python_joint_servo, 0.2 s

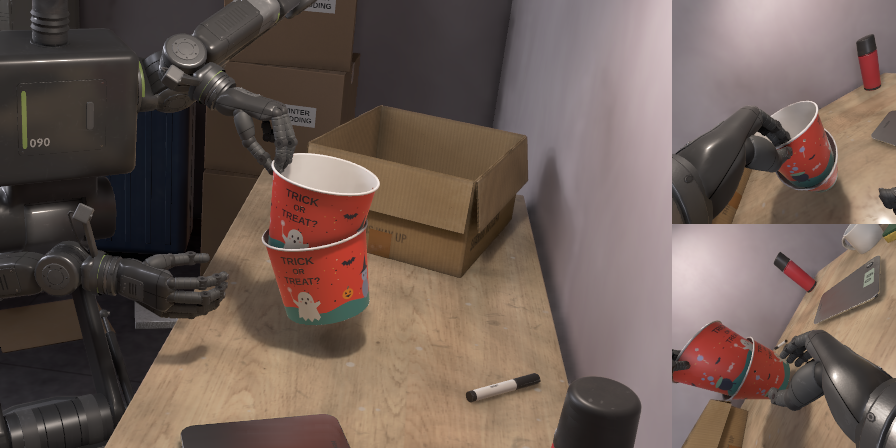R joints 44 21 -54 99 -141 16 -80, 522 107 939, -2 100 4, 99 2 -10, 51, tips 15 14 124, 21 80 125, 4 80 125, -12 80 122, -27 82 109. L joints 147 32 -126 122 -111 94 -50, 501 219 1090, 41 17 -90, -59 -70 -40, 0, tips 15 -42 123, 22 -52 125, 5 -50 125, -10 -43 56, -22 -41 51. Torso joints 231. Camera 1668 -411 1556, -78 50 -39, 51 86 9
right.servo_j([0.760, 0.370, -0.935, 1.729, -2.459, 0.286, -1.396])
right.gripper.move(0.051)
right.move_thumb(0.015, 0.014, 0.124)
right.move_index(0.021, 0.080, 0.125)
right.move_middle(0.004, 0.080, 0.125)
right.move_ring(-0.012, 0.080, 0.122)
right.move_little(-0.027, 0.082, 0.109)
left.servo_j([2.567, 0.555, -2.202, 2.122, -1.942, 1.635, -0.874])
left.gripper.move(0.000)
left.move_thumb(0.015, -0.042, 0.123)
left.move_index(0.022, -0.052, 0.125)
left.move_middle(0.005, -0.050, 0.125)
left.move_ring(-0.010, -0.043, 0.056)
left.move_little(-0.022, -0.041, 0.051)
torso.move(0.231)

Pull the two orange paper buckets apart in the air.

right.servo_j([0.761, 0.370, -0.934, 1.729, -2.459, 0.286, -1.396])
right.move_index(0.021, 0.079, 0.125)
right.move_ring(-0.012, 0.081, 0.122)
left.servo_j([2.550, 0.640, -2.185, 2.196, -2.032, 1.614, -0.907])
left.move_thumb(0.020, -0.069, 0.109)
left.move_index(0.018, -0.034, 0.116)
left.move_middle(0.005, -0.034, 0.114)
left.move_ring(-0.011, -0.043, 0.056)
